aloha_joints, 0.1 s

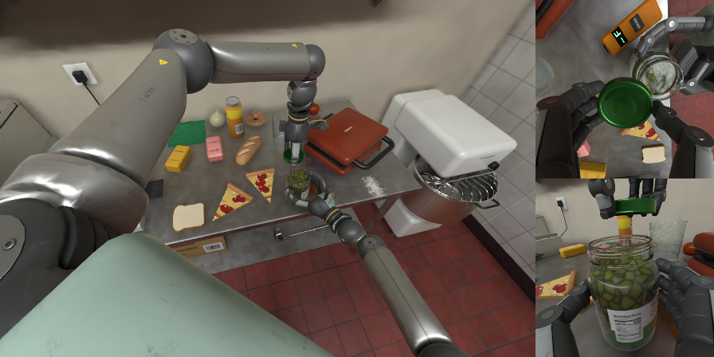R joints 27 5 -48 58 -22 21 105, 604 186 878, 42 91 -4, 91 -42 0, 76, tips 0 -48 145, 23 45 147, 0 46 146, -23 46 146. L joints 96 27 -110 67 -77 12 158, 642 238 971, -1 0 -100, -89 -46 1, 64, tips 0 41 145, 23 -33 146, 0 -41 147, -23 -33 146. Torso joints 802. Camera 124 40 1523, 54 31 -78, 50 -87 0
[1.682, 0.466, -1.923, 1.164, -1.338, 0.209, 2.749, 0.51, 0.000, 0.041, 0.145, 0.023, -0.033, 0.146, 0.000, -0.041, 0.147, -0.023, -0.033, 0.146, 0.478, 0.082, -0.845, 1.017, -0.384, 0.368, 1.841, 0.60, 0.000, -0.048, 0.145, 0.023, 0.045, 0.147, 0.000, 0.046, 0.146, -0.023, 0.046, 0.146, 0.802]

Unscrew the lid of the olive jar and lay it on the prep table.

[1.667, 0.468, -1.925, 1.163, -1.326, 0.200, 2.749, 0.39, 0.000, 0.007, 0.135, 0.023, -0.013, 0.141, 0.000, -0.021, 0.144, -0.023, -0.014, 0.142, 0.501, 0.178, -0.857, 1.069, -0.502, 0.446, 1.864, 0.49, 0.000, -0.012, 0.137, 0.023, 0.025, 0.145, 0.000, 0.026, 0.144, -0.023, 0.026, 0.144, 0.803]
